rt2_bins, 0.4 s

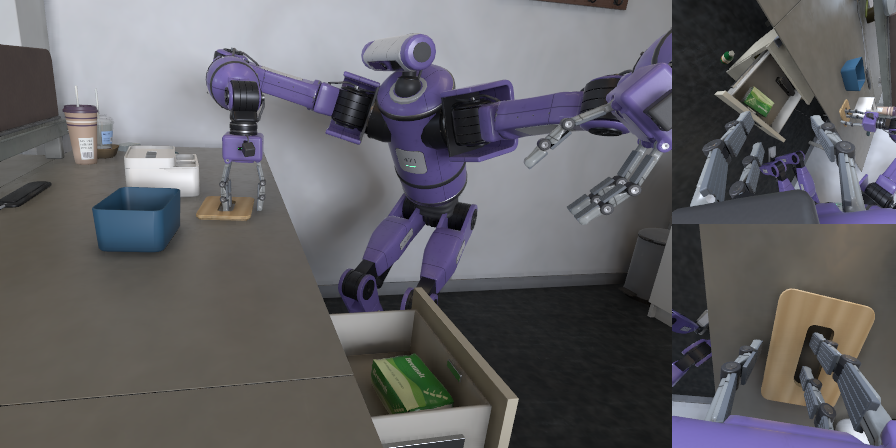R 561 -227 244, 0 0 -100, 63 -78 0, 64. L 695 465 435, 20 -62 -76, 18 -74 65, 80. Camera 1358 528 553, -81 -50 -31, -54 84 6

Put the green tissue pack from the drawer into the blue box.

0 128 128 132 128 128 128 128 129 128 128 128 128 128 95
